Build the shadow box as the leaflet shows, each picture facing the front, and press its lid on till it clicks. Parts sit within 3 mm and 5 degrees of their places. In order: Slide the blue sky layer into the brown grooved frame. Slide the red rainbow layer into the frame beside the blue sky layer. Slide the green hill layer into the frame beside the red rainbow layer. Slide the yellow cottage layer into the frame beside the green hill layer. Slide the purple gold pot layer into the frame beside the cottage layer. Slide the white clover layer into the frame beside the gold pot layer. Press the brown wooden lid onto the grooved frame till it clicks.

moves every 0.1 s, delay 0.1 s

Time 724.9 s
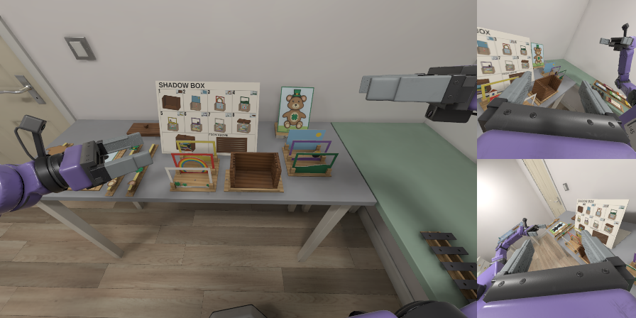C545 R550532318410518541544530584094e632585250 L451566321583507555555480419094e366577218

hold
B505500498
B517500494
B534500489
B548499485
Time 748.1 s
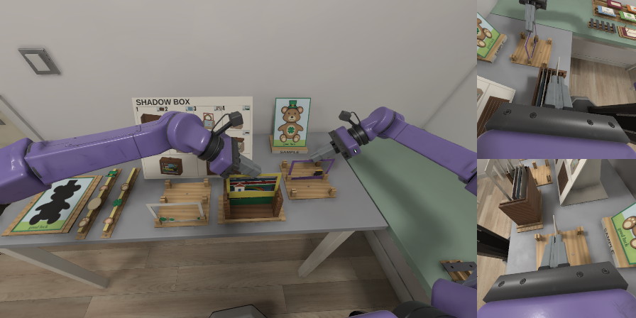C545 R564612357423563496495500600001e623567277 L514595326577564504505500400001e399557280

R499459500 L499532499
R499444499 L500521499
R498436498 L500512500
R491435494 L500506500500500500510
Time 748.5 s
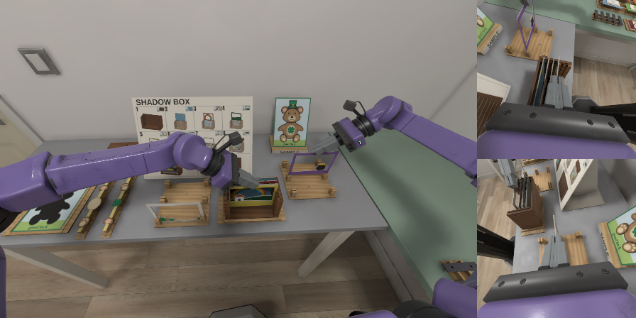C545 R564601357423563496495500600001e623565277 L513607326577563504505500400001e399562281

R481440488500500499500 L500502500500500500506
R467453480
R455469472500500498500
R447485467500500498500 L499496500
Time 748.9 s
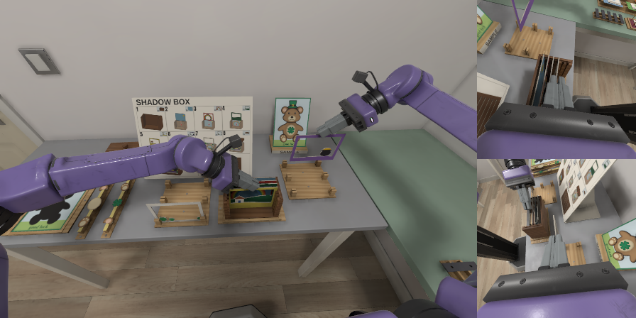C545 R559582354423564497495500600001e622560276 L513608326577563504505500400003e399563281

R443495464500500498500 L499489499
R441500463500500498500 L490482498500500500525
R441501463500500498500 L475478495
R441502462500500498500 L457482492500500501500
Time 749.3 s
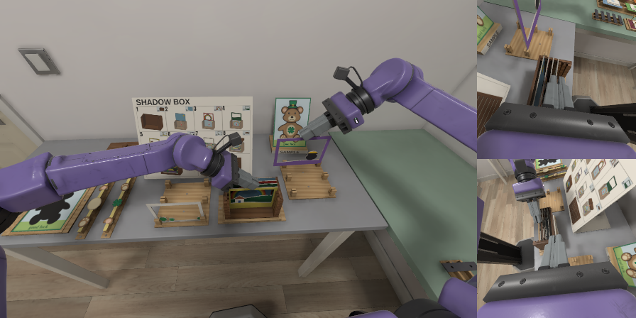C545 R541578344425566497495500600001e623559274 L513606325577564504505500400008e398562281

R440502462500500498500 L443490488
R440502463500500498500 L435499486500500502500e459503459
R442502464500500498500e486479510 L432504486
R450502469500499498500 L431506486499501502500
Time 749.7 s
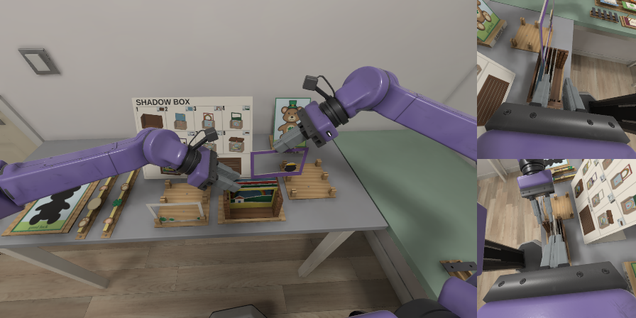C545 R522579332427568497495500600001e621556275 L497601323577564505506501400028e387562271

R462501476 L431505486499501502500
R476501484 L432506486499501503500
R488500492500500500500 L434506486
L443505488
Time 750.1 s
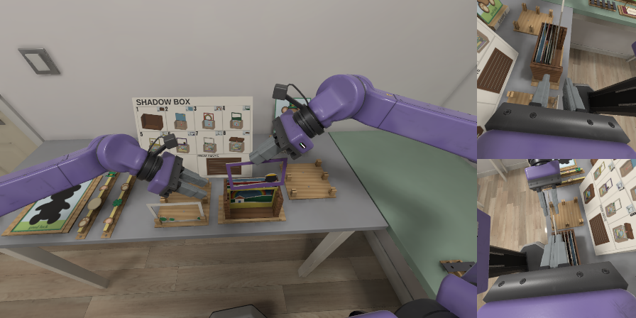C545 R509579323428570496495500600001e617550278 L476603318575566504505500400028e376565256

R499500499 L456504490499501502500
L471503494
L484502497
L493501499500500501500
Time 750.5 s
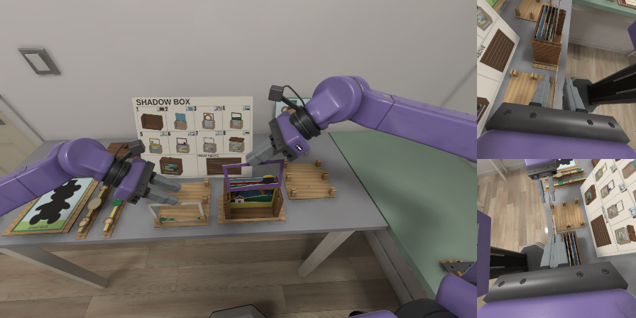C545 R507579322428570496495500600001e617550279 L460604315574567504505500400028e370568245

hold
hold
hold
R500504500 L500507500
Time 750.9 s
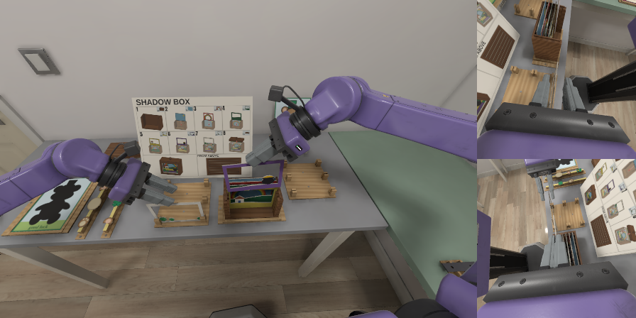C545 R507579322428570496495500600001e617550279 L458604315574568504505500400028e370568243

R500508500500501500500 L500514500
R500512500 L501520500
R500512500 L500520500
R499510500500500501500 L500515500
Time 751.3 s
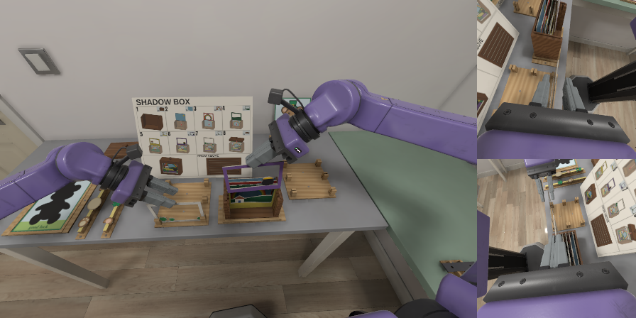C545 R507581322428570497495500600001e617550279 L458608315574568503505500400028e370569243

R498507500 L500510500500500500472
R499505500500500503500
R501505500500500503500
R503505500500500504500
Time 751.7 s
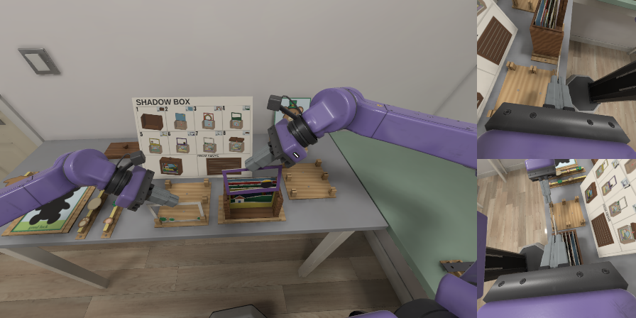C545 R507584322427569497495500600001e617552279 L458612315574568504505500400001e370570244

R504507500500500504500
R504512501500500504500
R504520501500500504500
R504532501499500503500
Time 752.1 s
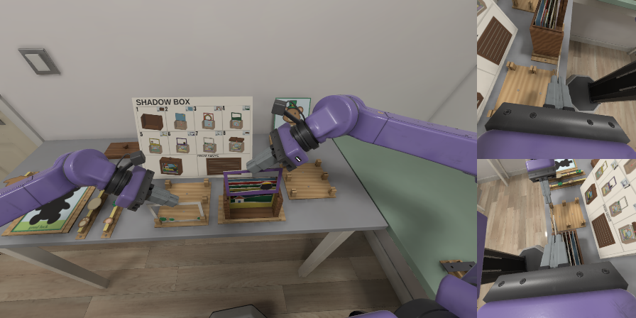C545 R508586322424565497495499600001e619555278 L458612315574568504505500400001e370570244

R503541500
R502546500
R500545500 L500500500
R500537500 L500493500
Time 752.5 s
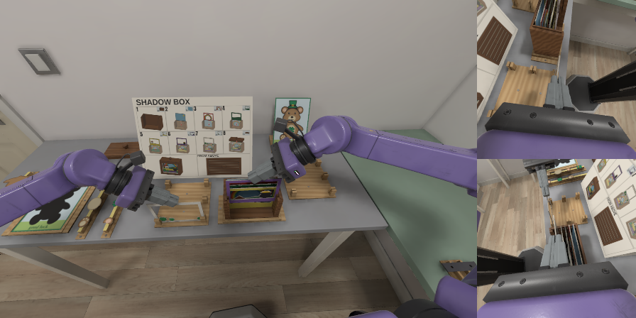C545 R509598322423563496495500600001e621560278 L458612315574568504505500400001e370570244

R500527500 L500483500
R500516499 L500465500
R501508499500500500510 L501449500
R501503499500500500506 L502437500
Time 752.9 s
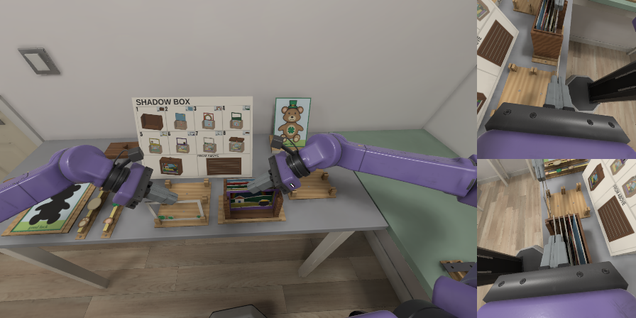C545 R509608322423563496495500600001e621562279 L458607315574568504505500400001e370569243

L507433500
L519438501
R500499500 L534447502500500501500
R501491500 L551464504500500502500
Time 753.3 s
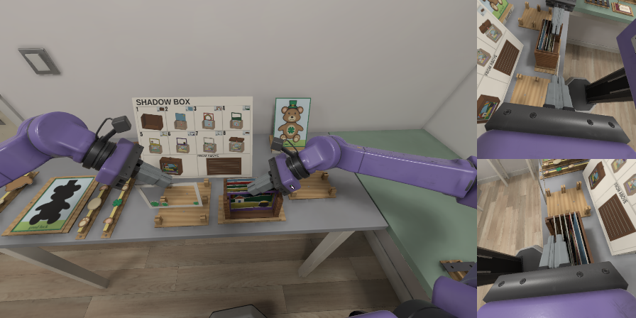C545 R509609322423563496495500600003e621563279 L460587315574568504505500400001e371563245

R505483501500500500525 L562481505500500503500
R520477501 L569494506499500503500
R539476502 L571500506
R557481503 L572502506500500502500
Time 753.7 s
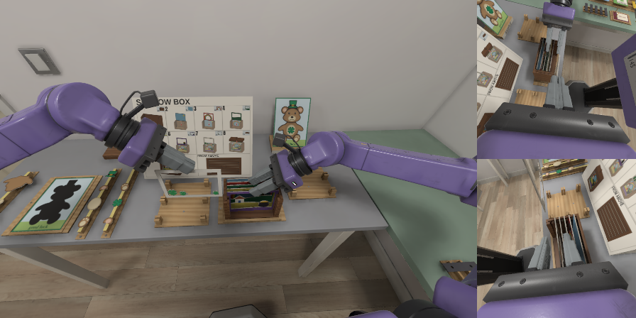C545 R511605322423563496495500600028e622562277 L477578316571570503505500400001e379554256

R568488503 L572502506500500502500
R573494503 L570503506501500503500
R575497503500500500500 L566503506500499503500
R574498503 L554503505
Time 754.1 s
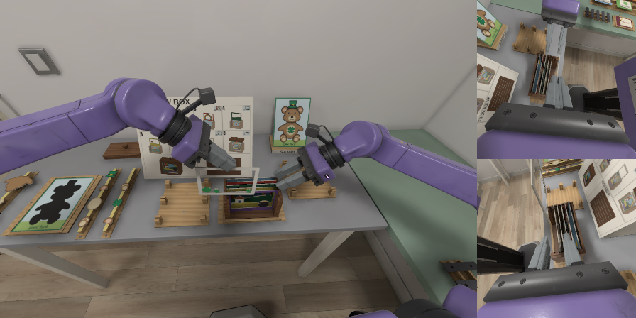C545 R530600323423563497496500600028e629572264 L500579318569572502504499400001e393548270

R570498503 L539502503
R558498502 L522501502
R542499502 L510500501501500500500
R524500501 L502500501
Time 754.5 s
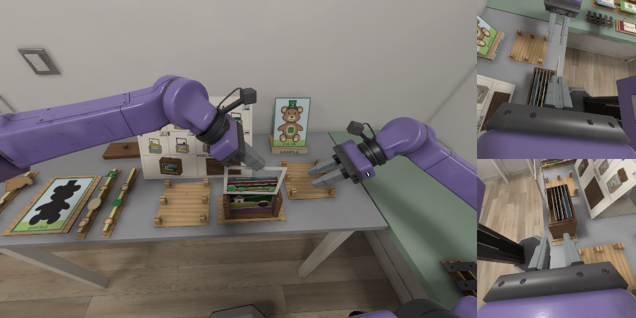C545 R552599324422563497496499600028e632582253 L514579319567574503505499400001e404544277

hold
R504500500
hold
hold
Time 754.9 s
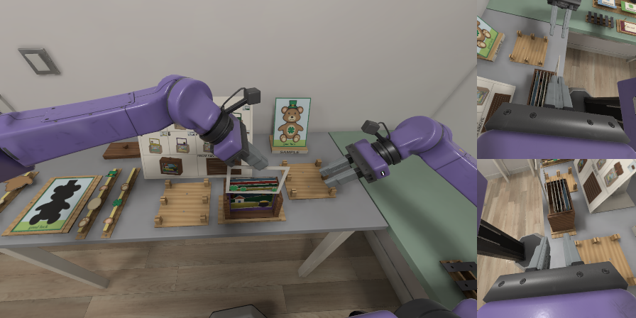C545 R559599325422563497496500600028e632584251 L515579320567574503505500400001e405544277

hold
L500503500
L499507500
L499511500
L499512500
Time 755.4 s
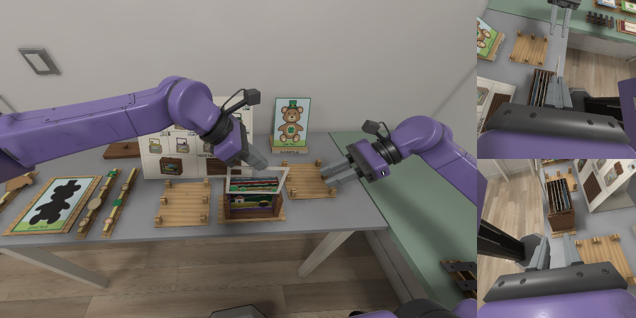C545 R559599325423563497496500600028e632584251 L515580320567574503505500400001e405544277

L501510500500500499500
L502507500500500498500
L501505500500500497500
L499504500500500496500
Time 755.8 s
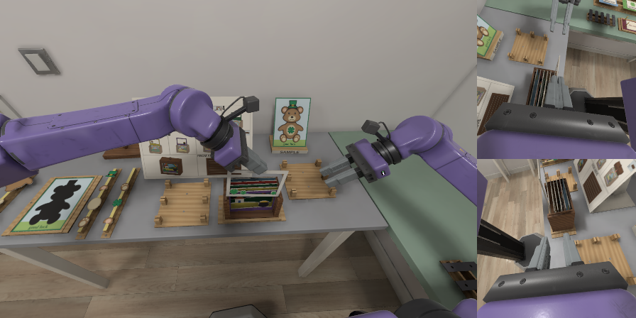C545 R559599325423563497496500600028e632584251 L516584320568573503505500400001e404546278

L497505500500500496500
L496507500500500496500
L495512500500500496500
L495519499500500496500
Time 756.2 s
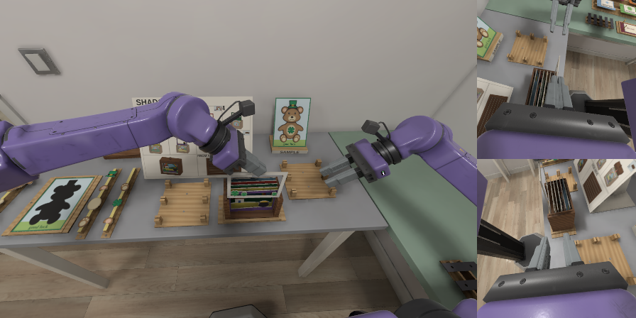C545 R559599325423563497496500600028e632584251 L515585320571570503505500400001e402548278

L496532499
L497542500500500498500
L499547500e497517505
L500545500
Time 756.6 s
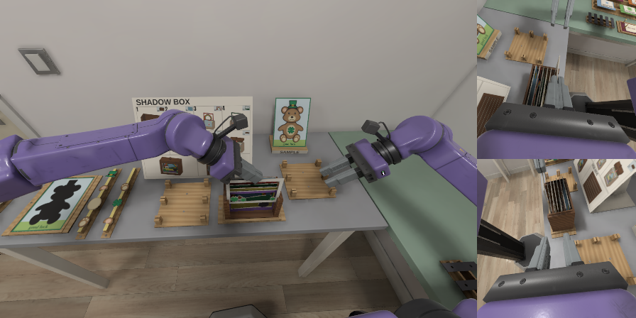C545 R559599325423563497496500600028e632584251 L514594320574568503505500400001e399554279

L500536500
L500526499
L499516499
L499509499500500500510
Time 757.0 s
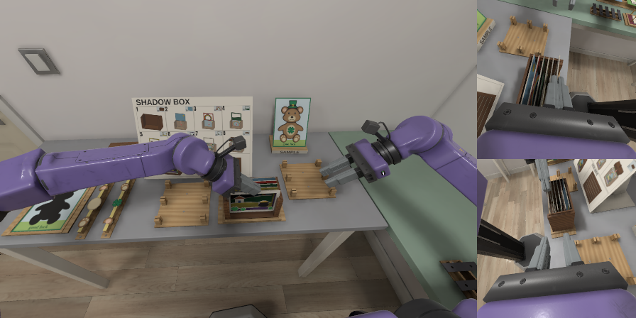C545 R559599325423563497496500600028e632584251 L514606320574567503505500400001e399558280

L500503500500500500506
L500501500
hold
hold
